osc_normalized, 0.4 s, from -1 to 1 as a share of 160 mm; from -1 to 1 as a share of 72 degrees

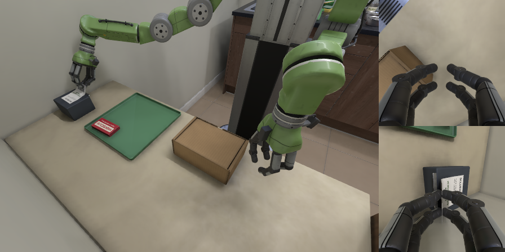R 557 -663 109, 58 0 -82, 82 0 58, 0, tips 19 -5 145, 18 6 146, -18 5 146, -18 -6 146. L 532 172 149, 3 1 -100, 65 76 3, 15, tips 18 16 147, 18 -15 146, -18 -16 147, -18 16 146. Base. Camera 847 158 542, -57 -41 -71, -57 82 -2

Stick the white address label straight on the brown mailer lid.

[0.048, 0.034, 0.290, 0.000, 0.000, 0.000, 0.99, 0.000, 0.000, 0.000, 0.000, 0.000, 0.000, 0.000, 0.000, 0.000, 0.000, 0.000, 0.000, 0.000, 0.000, 0.000, 0.000, 0.000, 0.000, 0.76, 0.000, 0.000, 0.000, 0.000, 0.000, 0.000, 0.000, 0.000, 0.000, 0.000, 0.000, 0.000, 0.000, 0.000, 0.000]
